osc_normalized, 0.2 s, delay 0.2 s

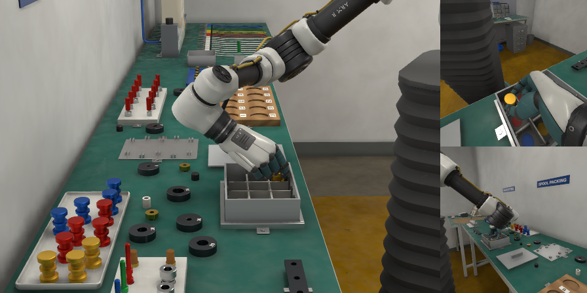R 270 -350 52, -57 18 -80, 29 96 1, 14, tips 15 26 124, 16 65 125, 6 45 62, -10 43 56, -22 41 51. Base. Camera 1362 150 551, -81 -47 -35, -50 87 0

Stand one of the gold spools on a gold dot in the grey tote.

[0.000, 0.000, 0.000, 0.000, 0.000, 0.000, 0.72, 0.002, -0.060, 0.012, -0.005, 0.054, 0.013, 0.000, 0.000, 0.000, 0.000, 0.000, 0.000, 0.000, 0.000, 0.000, 0.000, 0.000, 0.000]
